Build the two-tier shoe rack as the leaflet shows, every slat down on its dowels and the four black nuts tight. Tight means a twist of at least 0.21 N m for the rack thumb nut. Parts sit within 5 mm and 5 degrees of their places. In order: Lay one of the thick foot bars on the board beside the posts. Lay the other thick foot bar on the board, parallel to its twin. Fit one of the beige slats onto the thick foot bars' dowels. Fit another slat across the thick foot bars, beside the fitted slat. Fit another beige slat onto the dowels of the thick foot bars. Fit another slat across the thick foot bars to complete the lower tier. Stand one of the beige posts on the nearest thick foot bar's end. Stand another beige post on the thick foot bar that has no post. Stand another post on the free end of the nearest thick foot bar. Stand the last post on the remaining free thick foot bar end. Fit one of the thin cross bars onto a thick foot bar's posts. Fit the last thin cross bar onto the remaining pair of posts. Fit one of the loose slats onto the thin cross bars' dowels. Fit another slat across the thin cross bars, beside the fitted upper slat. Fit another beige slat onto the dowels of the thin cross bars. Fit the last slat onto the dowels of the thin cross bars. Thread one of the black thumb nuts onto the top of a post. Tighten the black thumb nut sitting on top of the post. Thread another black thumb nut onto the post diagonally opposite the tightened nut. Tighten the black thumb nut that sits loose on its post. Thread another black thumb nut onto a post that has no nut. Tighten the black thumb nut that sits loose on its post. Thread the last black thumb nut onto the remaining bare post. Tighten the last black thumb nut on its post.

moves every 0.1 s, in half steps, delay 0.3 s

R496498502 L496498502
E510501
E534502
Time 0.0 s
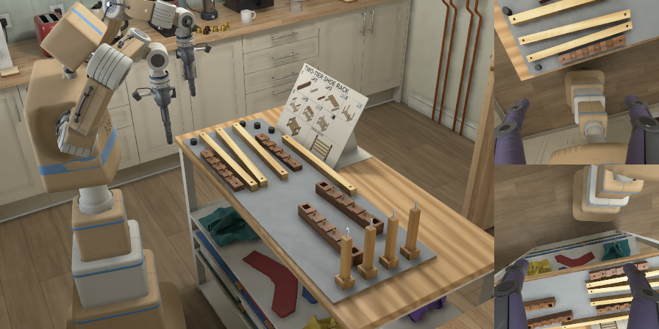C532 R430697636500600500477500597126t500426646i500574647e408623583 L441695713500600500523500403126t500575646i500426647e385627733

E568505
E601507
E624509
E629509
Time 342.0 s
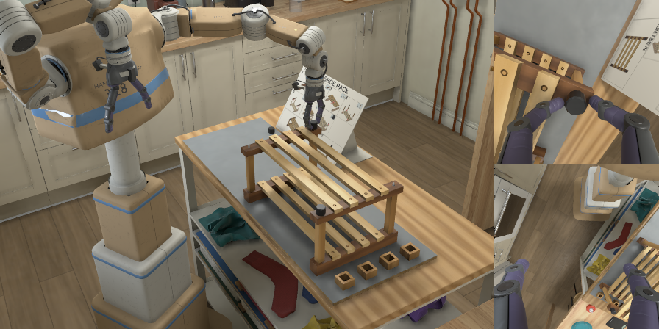C532 R419653573500600500554500584126t500426646i500574647e372584545 L549725686500600500551500586033t500525646i500475646e501638705

L494496500500390500500
L494494502500392500500e499502492
L492496501500392500500
L494496502500390500500e499498492
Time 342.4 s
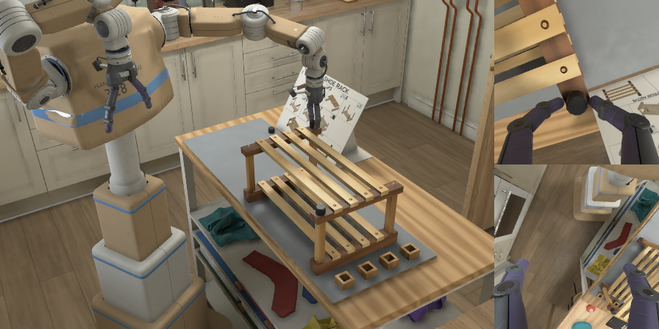C532 R419653573500600500554500584126t500426646i500574647e372584545 L549724686500600500473500596033t500525646i500475646e501638705

L494498502500388500500
L494496500500392500500e499498490
L492496499500392500500
L492496499500392500500
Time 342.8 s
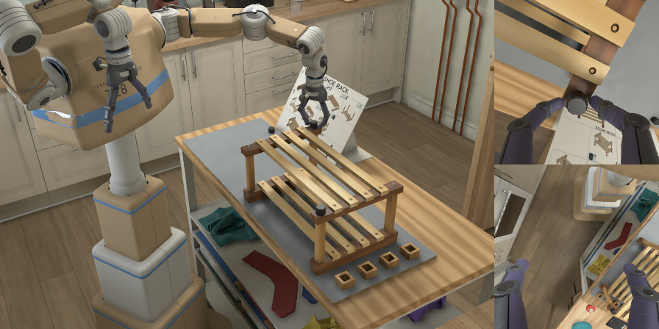C532 R419653573500600500554500584126t500426646i500574647e371584546 L549724686500600500412500548033t500525646i500475646e501639705

L494496502500420500500e499506490
L494496502500462500500
L494496502500490498500
hold
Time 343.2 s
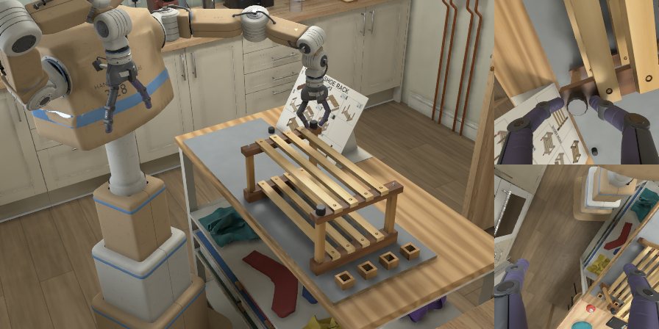C532 R419653573500600500554500584126t500426646i500574647e371584546 L549724686500600500402500481033t500525646i500475646e501639704

hold
hold
hold
L492496499
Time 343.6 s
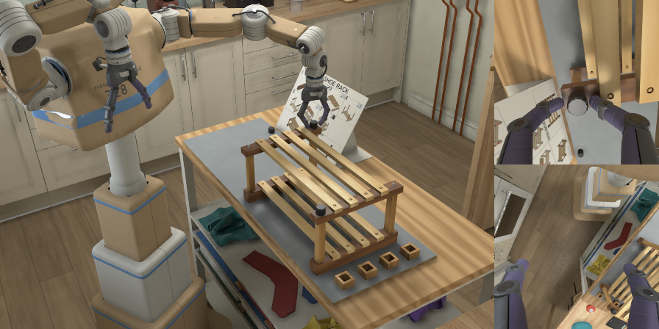C532 R419653573500600500554500584126t500426646i500574647e371584546 L549724686500600500406500465033t500525646i500475646e501639706

L490496501
L490496501
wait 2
Lt500499500
Lt500495500i500504501
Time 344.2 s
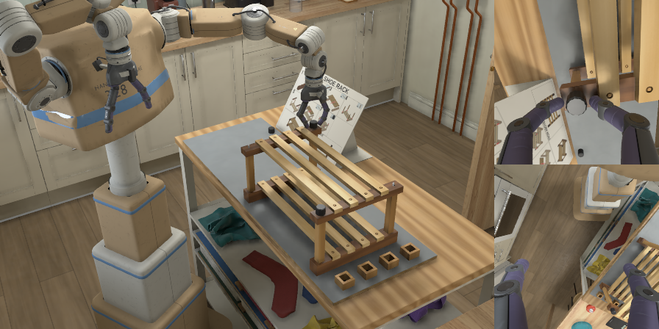C532 R419653573500600500554500584126t500426646i500574647e371584546 L548724686500600500406500465033t500525646i500475646e501639707

Lt500495500
Lt500495500i500504500
Lt500498499
Lt500491497i500514495
Lt500483493i500525489
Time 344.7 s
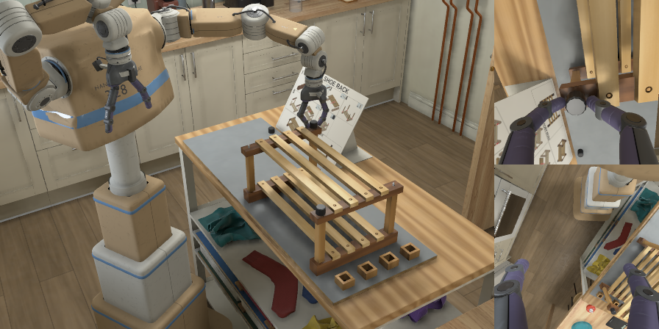C532 R419653573500600500554500584126t500426646i500574647e371584546 L548724686500600500406500465026t500521646i500478647e501639707

Lt500477490i500533484
L494496500i500531485
L494496500500528500500t500479491i500530486
L494496500500570500500t500480491i500529487
L494496500500600500500t500481492i500528488
L494496500500608500500t500482492i500527488
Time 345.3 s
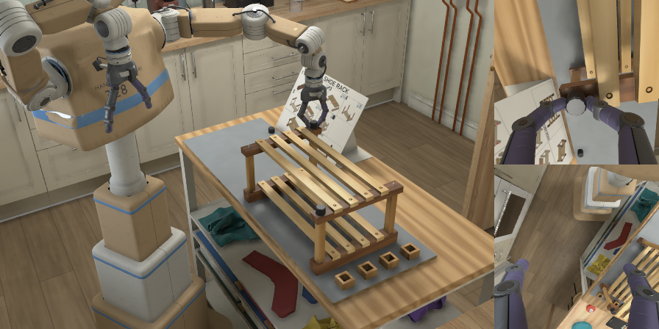C532 R419653573500600500554500584126t500426646i500574647e371584546 L548724686500600500406500466021t500518645i500481646e501639707

L494496500500606500500t500483493i500526489
L494496500500608500500i500525489
L494496500500610500500i500525490
L494496498500610498500e499498492
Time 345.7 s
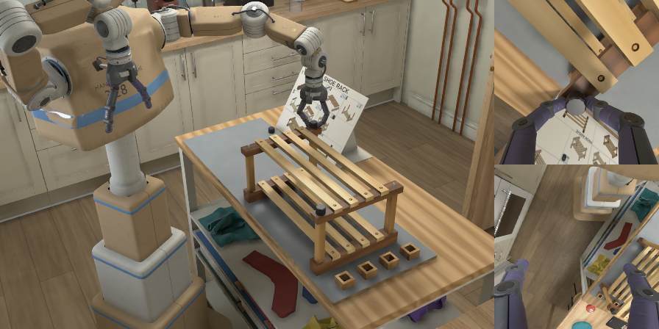C532 R419653573500600500554500584126t500426646i500574647e371584546 L548724686500600500406500534021t500518645i500480646e501637706

L494496498500610500500t500484493
L494498500500610500500e501506490
L494496500500610500500t500484494i500523490
L494496502500608500500t500485494i500523491e503508492
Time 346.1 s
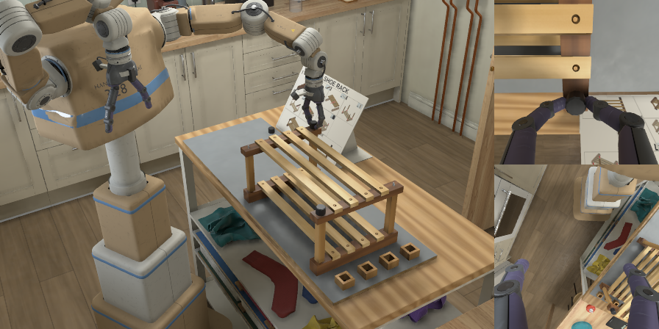C532 R419652573500600500554500584126t500426646i500574647e371584545 L548724685500600500458500591021t500518645i500480646e501635706

L494496500500610500500i500522491
L494498502500606500500e499508490
L494496500500606498500t500486494
L494498502500610498500e500508496
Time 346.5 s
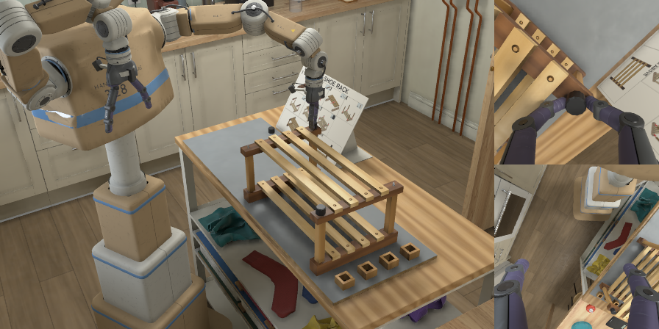C532 R419653573500600500554500584126t500426646i500574647e371584545 L548725686500600500537500593021t500518645i500480646e501635706

L494498500500610500500
L494498502500608500500e497506490
L494496500500610500500
L494496500500608500500t500484494i500523491e499506490
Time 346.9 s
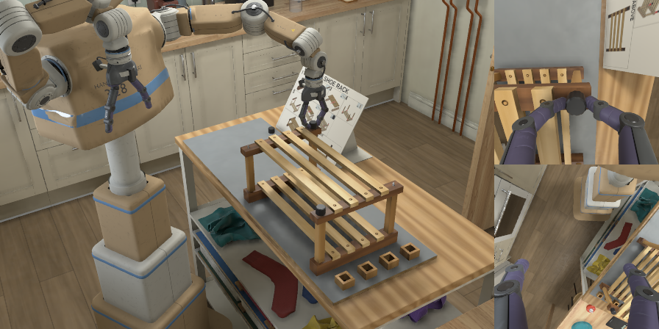C532 R419652573500600500554500584126t500426646i500574647e372584545 L548725686500600500591500540021t500518645i500480646e501635707

L494496500500608500500
L494498502500610500500e503504492
L496496502500608498500e500508494
L496498500500608498500
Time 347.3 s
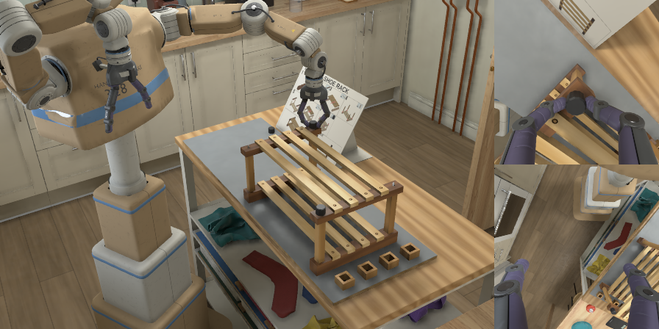C532 R419653573500600500554500584126t500426646i500574647e372584545 L548725685499600500593500463021t500518645i500480646e501635706

L494498500500610500500e501504490
L494496500500612500500e501508490
L494498500500608500500t500486494i500521491
L494498500500610500500
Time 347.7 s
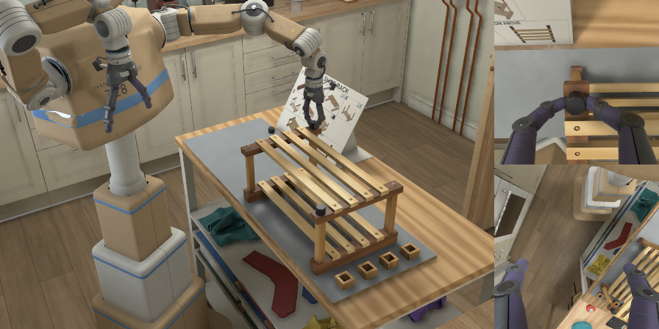C532 R419653573500600500554500584126t500426646i500574647e371584546 L548725685500600500539500408021t500518645i500480646e501635707

L494496500500582500500
L496496502500538500500
Lt500484493i500524490
hold
